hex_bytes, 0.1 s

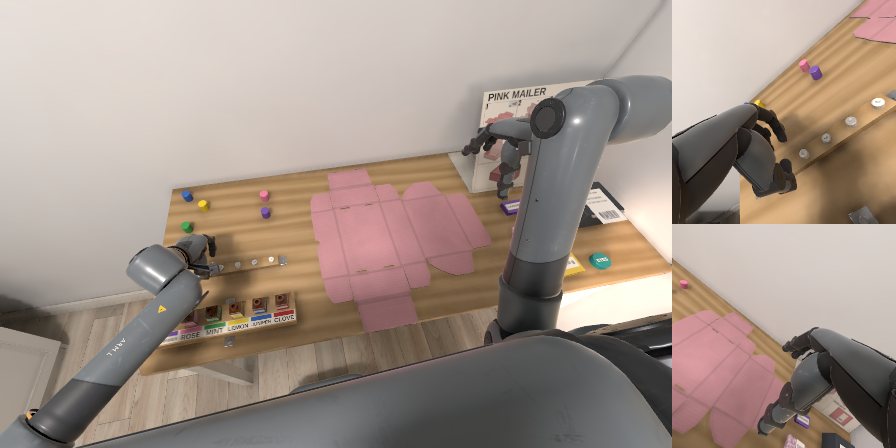R 291 392 387, 0 100 0, -21 0 98, 96, tips 17 -13 122, 29 106 123, 6 107 125, -18 107 121. L -326 658 317, -1 100 -1, 18 -1 -98, 14, tips 17 -25 108, 26 -67 109, 6 -44 74, -13 -40 66. Base. Camera 712, 0 83 55, 100 0 0

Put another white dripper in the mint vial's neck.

80080080080080080000080080080080080080080080080080080080080C7F97FE800800800DA0800800800800800800800800800800800800800800800
